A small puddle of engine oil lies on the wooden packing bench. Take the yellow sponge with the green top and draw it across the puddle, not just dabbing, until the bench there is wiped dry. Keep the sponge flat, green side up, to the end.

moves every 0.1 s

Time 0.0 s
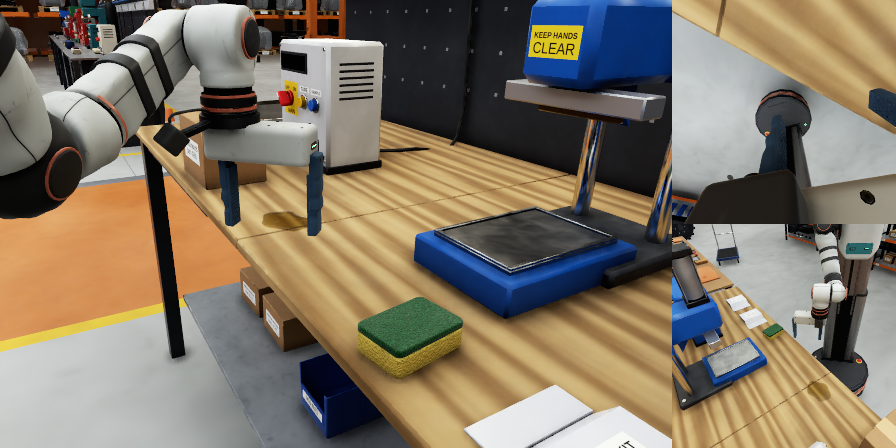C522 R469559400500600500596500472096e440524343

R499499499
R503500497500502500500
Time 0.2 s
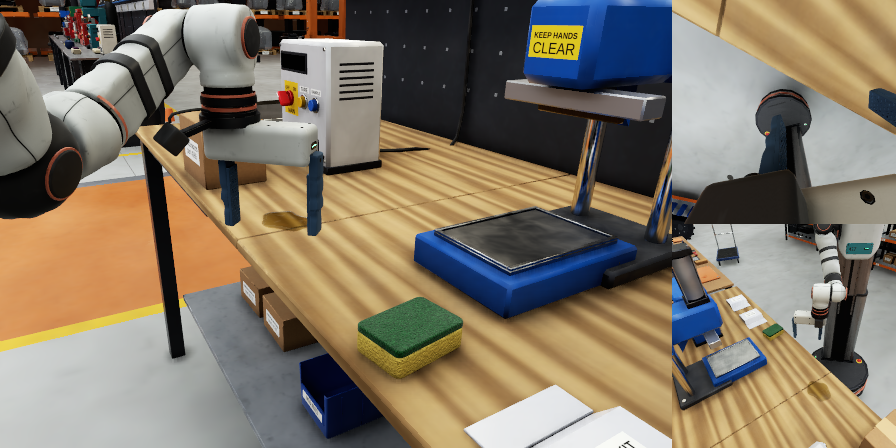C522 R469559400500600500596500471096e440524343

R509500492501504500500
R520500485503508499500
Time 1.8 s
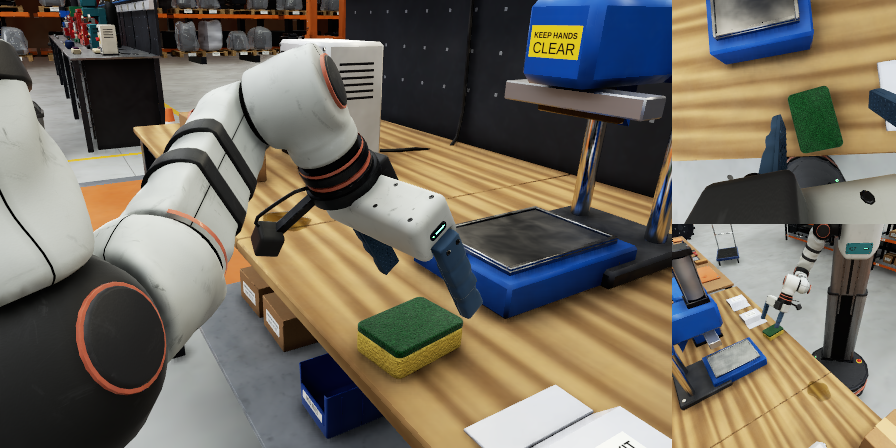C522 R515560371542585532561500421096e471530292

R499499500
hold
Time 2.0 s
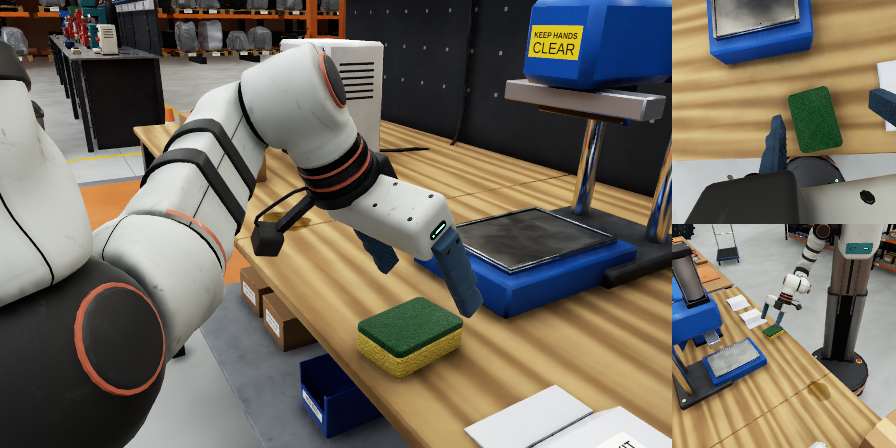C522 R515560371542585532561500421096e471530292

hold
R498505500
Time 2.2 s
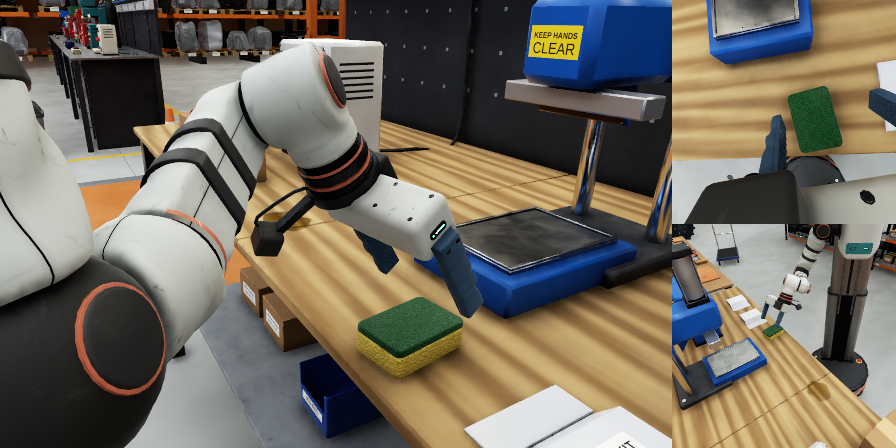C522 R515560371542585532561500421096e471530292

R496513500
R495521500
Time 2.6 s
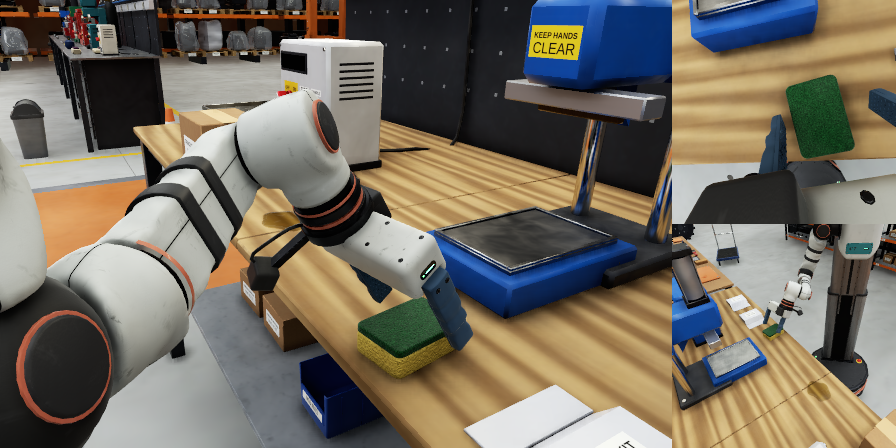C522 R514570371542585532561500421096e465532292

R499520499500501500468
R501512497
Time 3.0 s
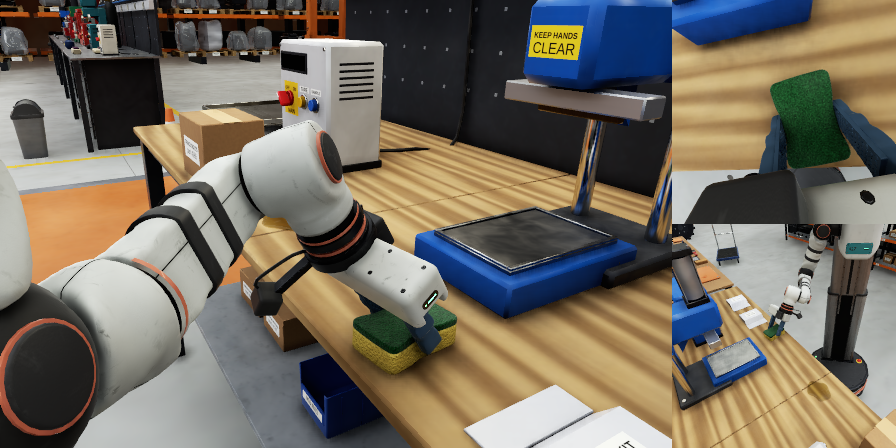C522 R515574369542585532561500421051e465532290

R502500497
hold
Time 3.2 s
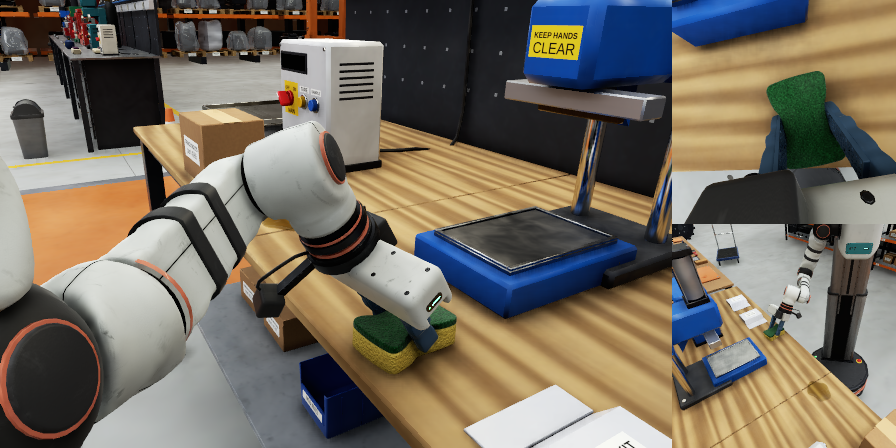C522 R515574369542585532561500420047e466531290

hold
hold
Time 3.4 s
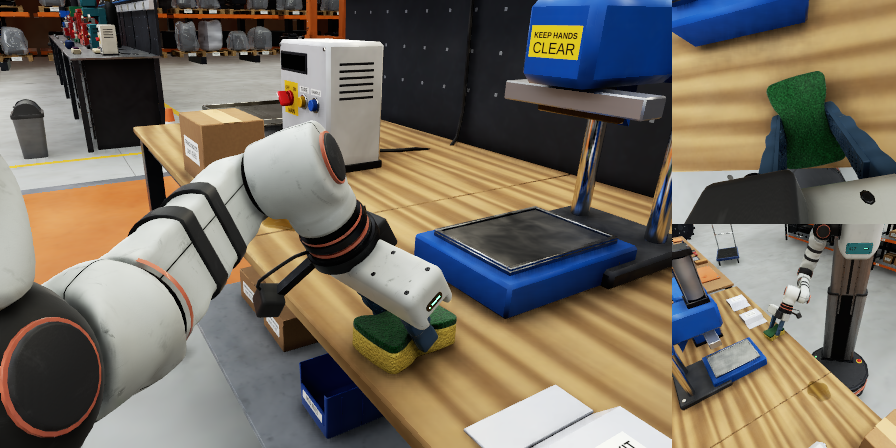C522 R515574369542585532561500420047e466531289

R499499500
R499493502500499500500
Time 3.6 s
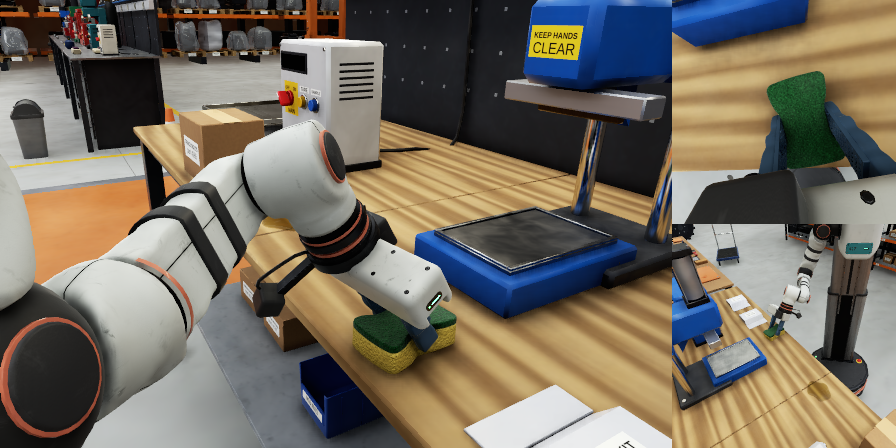C522 R515574369542585532561500421046e466531289

R498485506500498500500
R496477515500494500500
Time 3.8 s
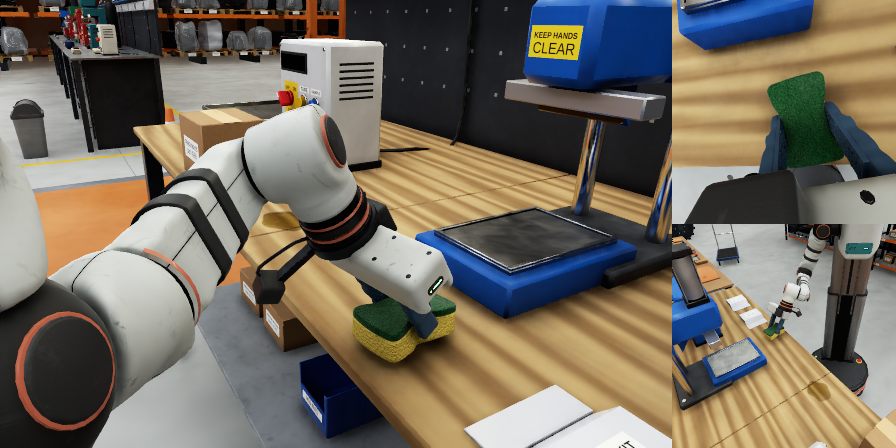C522 R515570370541585533563500422046e467531290

R494472524500491500500
R492471532500489500500
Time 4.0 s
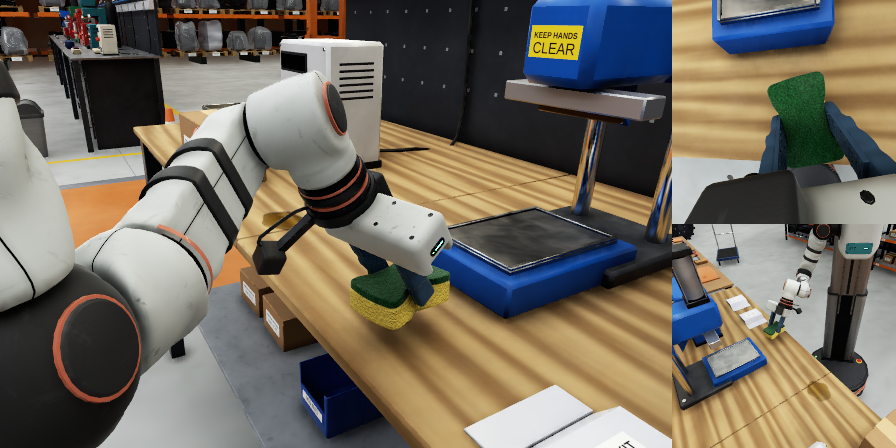C522 R514563376539585536568500427046e468532294

R491473537500487500500
R490475541500485500500
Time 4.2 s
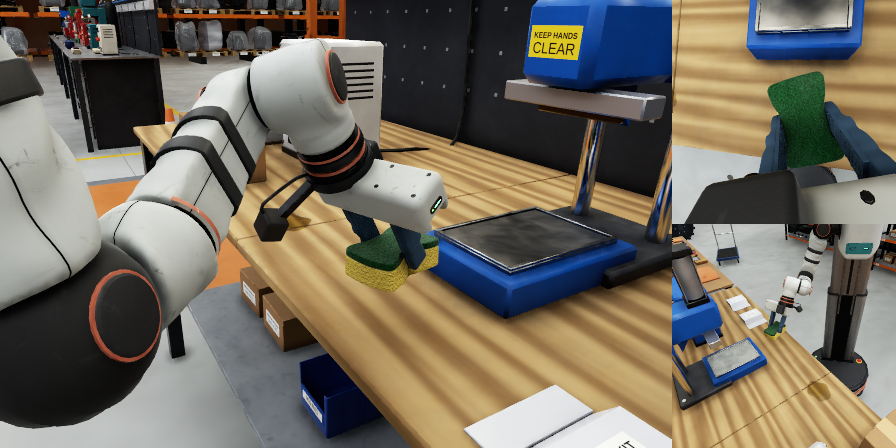C522 R512558385534585540576500435046e467533302

R489476544500484500500
R488478546501484500500
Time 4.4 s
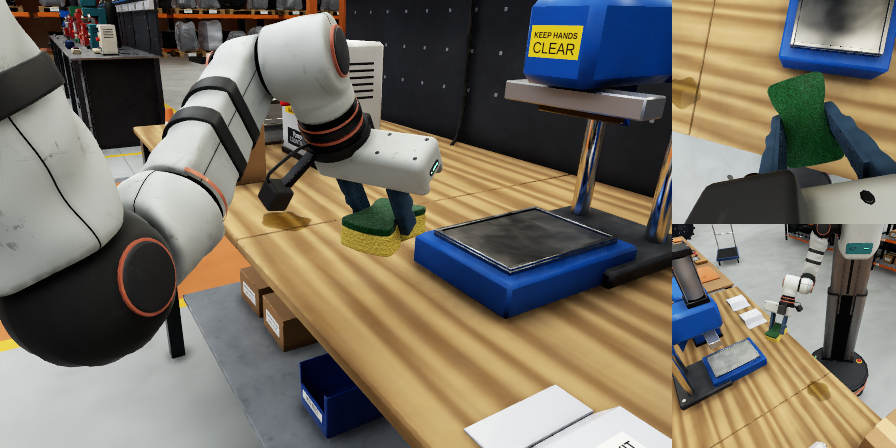C522 R509553395529585544583500445046e466532312

R487479547501485500500
R487481548500485500500
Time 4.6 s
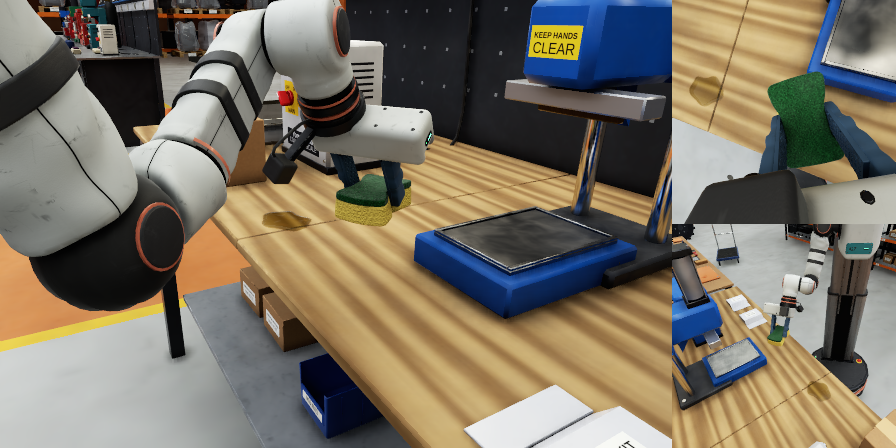C522 R507548405524585547589500455046e464531323

R488483548500485499500
R488485548501485499500
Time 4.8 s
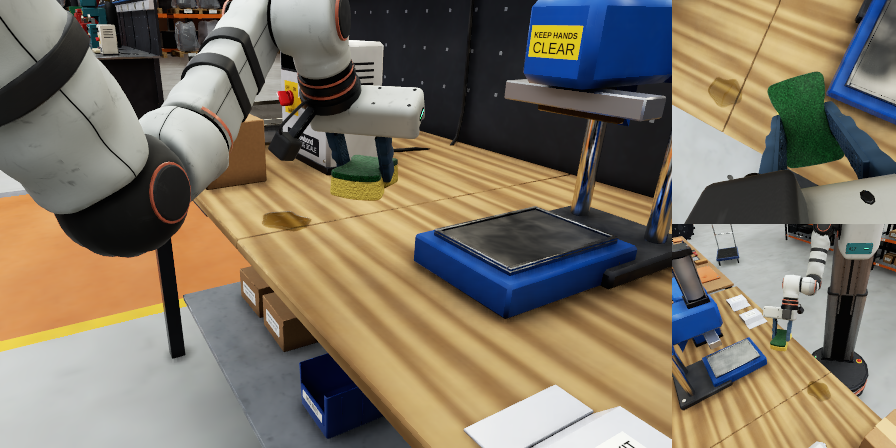C522 R504545416518585549594500466046e463527334

R487487548501485500500
R487489548501486500500
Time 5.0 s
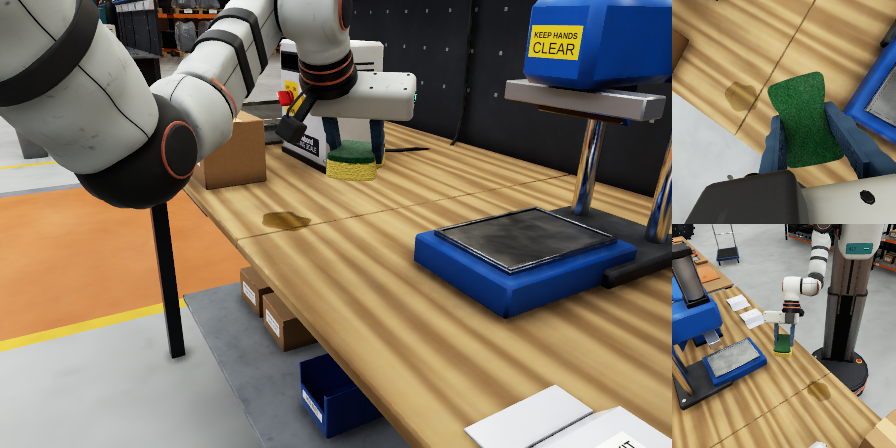C522 R501542427512585551597500477046e463521342

R487491548501487500500
R488493547501489500500
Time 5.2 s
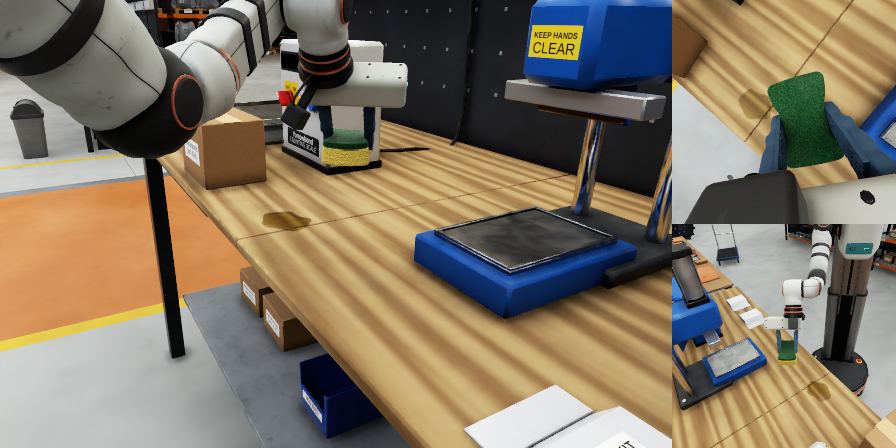C522 R499541438506585552599500487046e462514351

R489495543501490499500
R492496531501493499500
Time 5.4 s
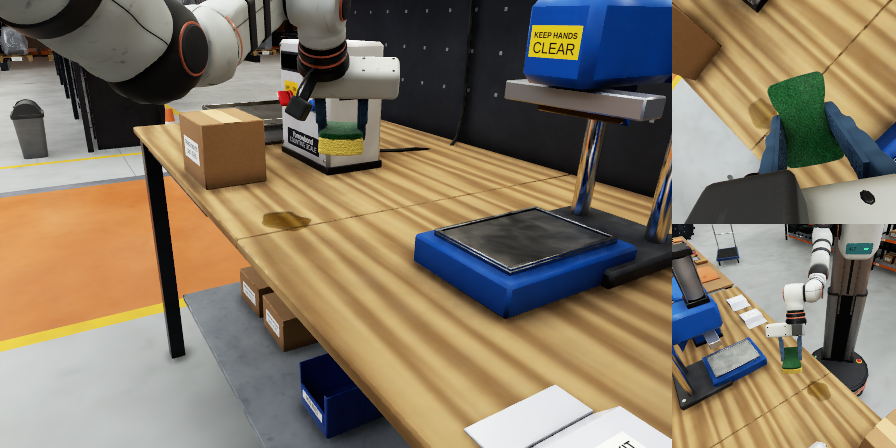C522 R496540447502585552600500495046e462505358

R495498518501497500500
R497499508501499500500
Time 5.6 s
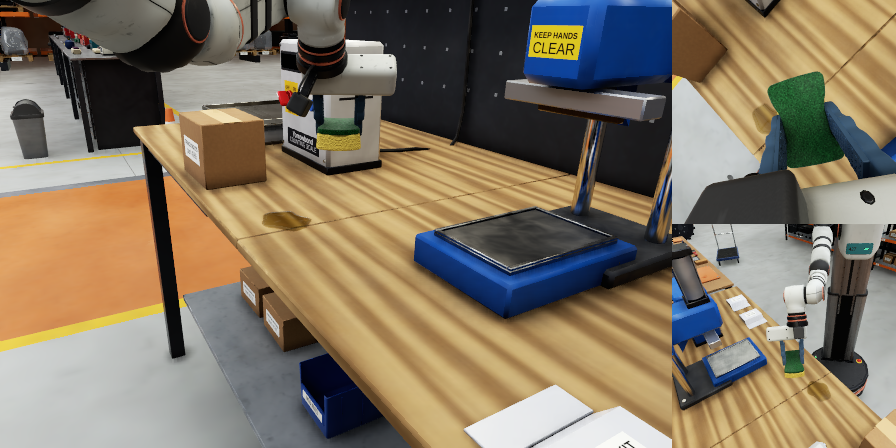C522 R496540450501585553600501497046e462499361

R499500503
hold
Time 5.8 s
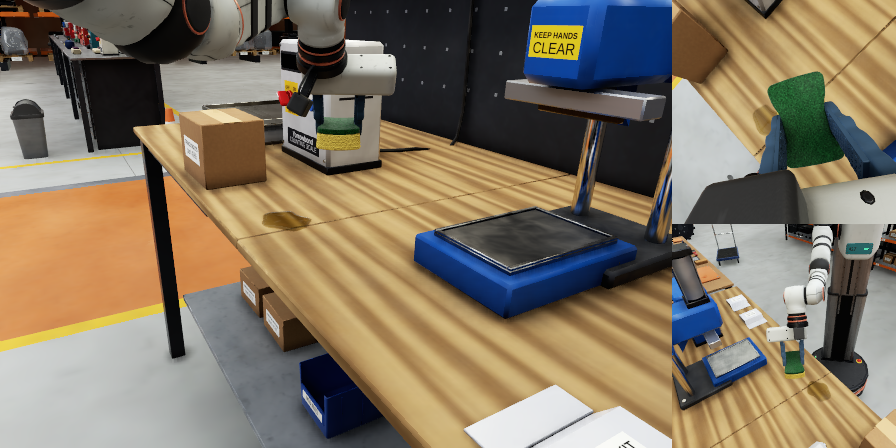C522 R496540451501585553600500497046e463497362

R499500500
hold
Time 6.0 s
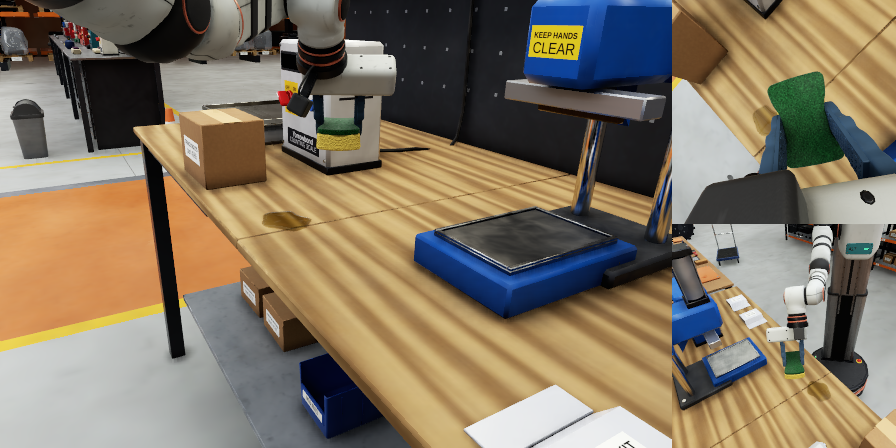C522 R496540451501585553600500497046e462497362

hold
hold
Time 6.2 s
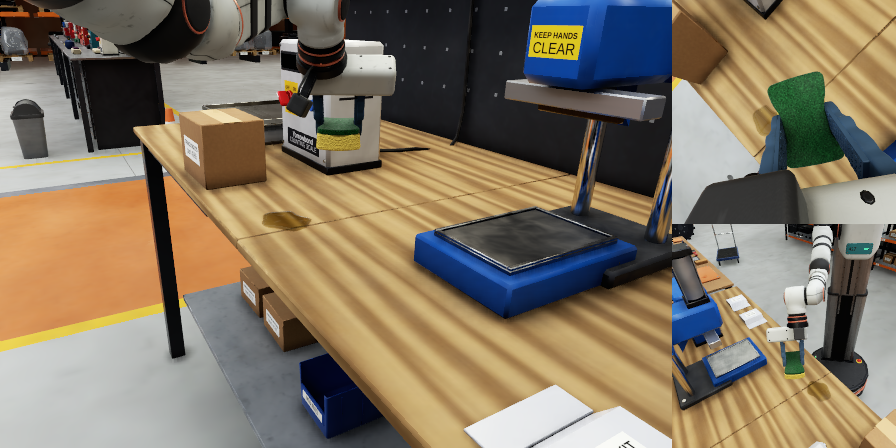C522 R496540451501585553600500497046e462497362

hold
R498499498
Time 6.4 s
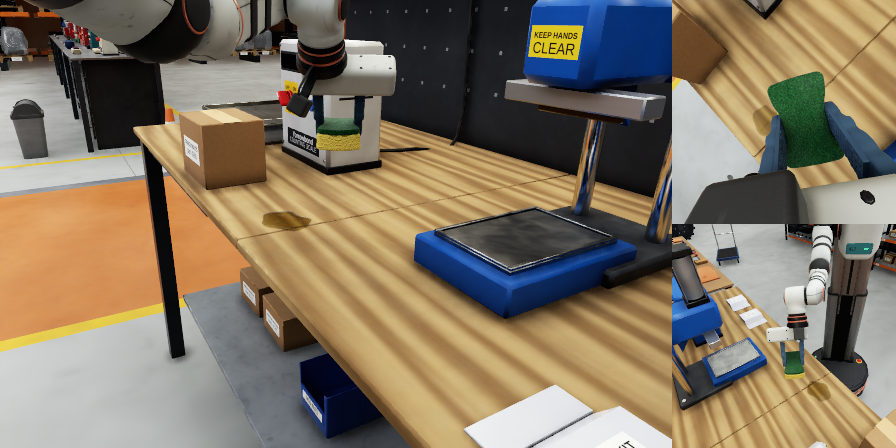C522 R496540451501585553600500497046e462497362

hold
hold
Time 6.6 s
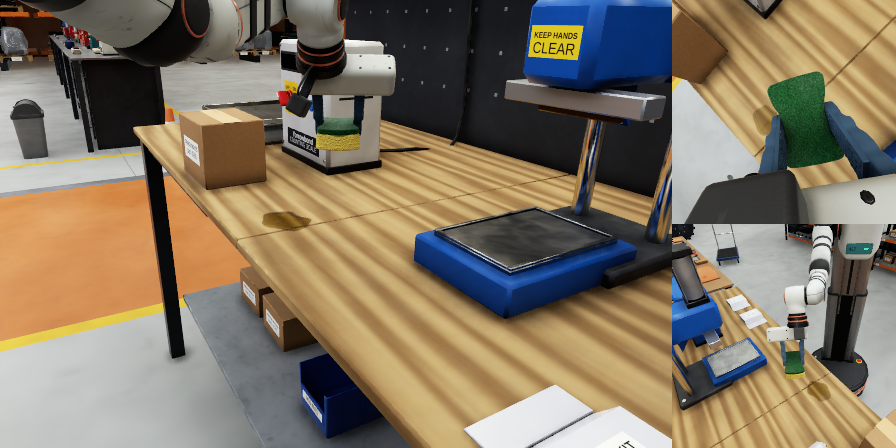C522 R496540451501585553600500497046e462497362

hold
R498501499
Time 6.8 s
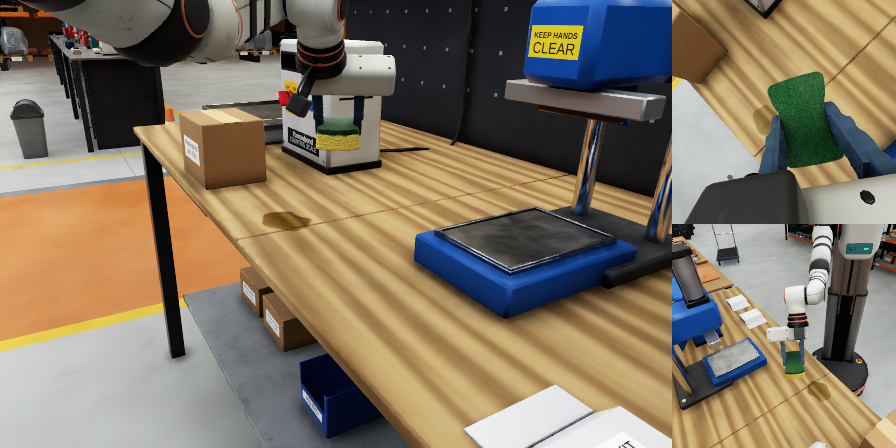C522 R496540451501585553600500497046e462497362

R499505499e500505501
R499512499e501513501
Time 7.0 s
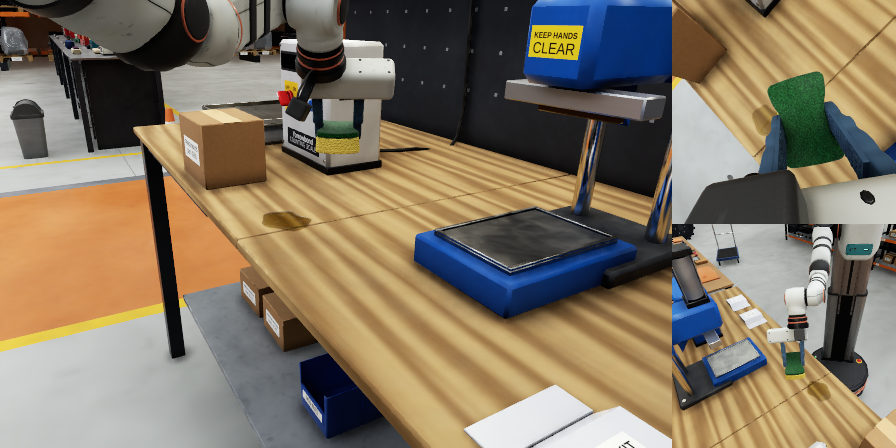C522 R496542450501585553600500497046e462498362

R499519499e501518501
R499524499e500519500
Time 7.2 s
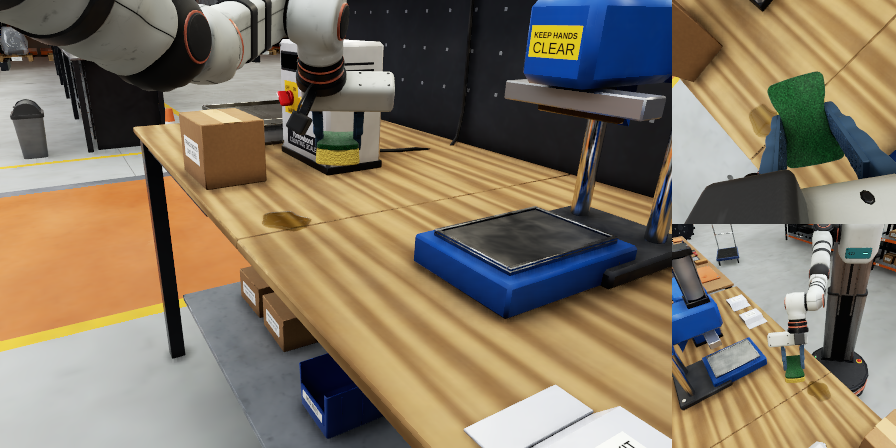C522 R496547451501585553600500497046e462502362

R499522499e500518500
R498517499e500517501
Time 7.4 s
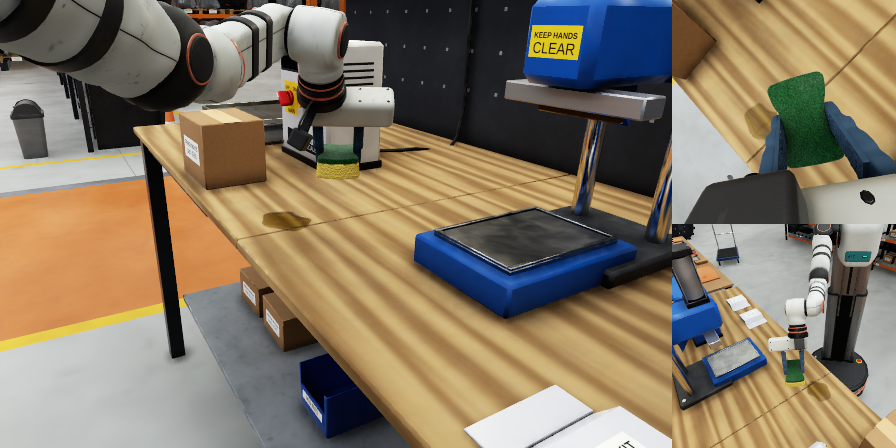C522 R496552451501585553600500497046e462507362

R498516499e500517501
R498517499e500517501
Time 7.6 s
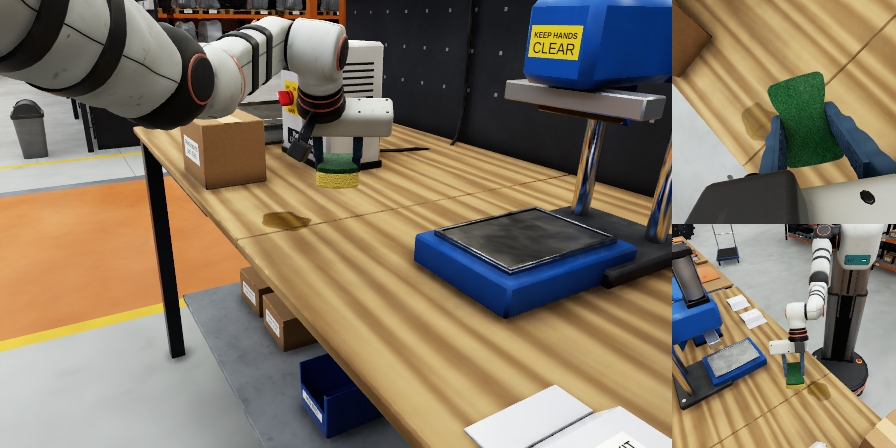C522 R495555450501585553600500497046e462511362

R499516499e501517501
R499517499e501517501
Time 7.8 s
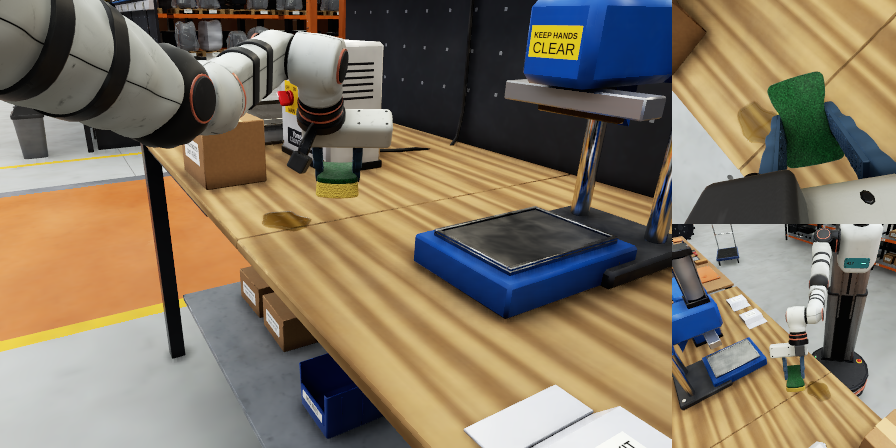C522 R496559451501585553600500497046e462514362

R499516499e501517501
R499516499e500517501
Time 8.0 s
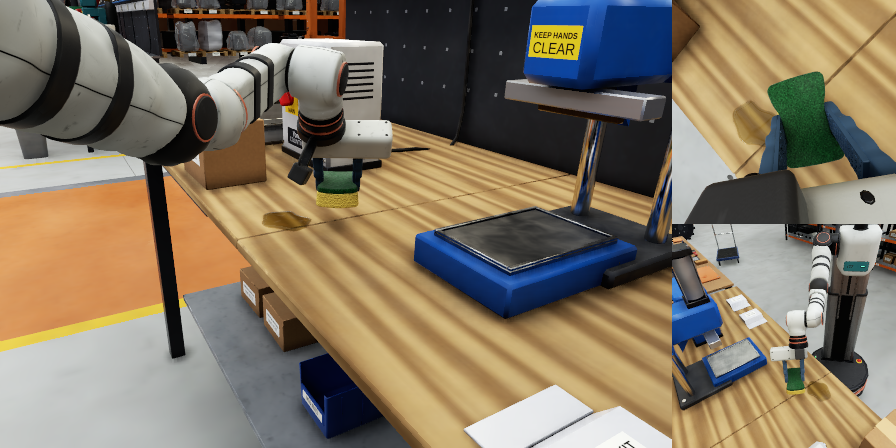C522 R496563451501585553600500497046e462518362

R499516499e500517501
R499517499e500517501
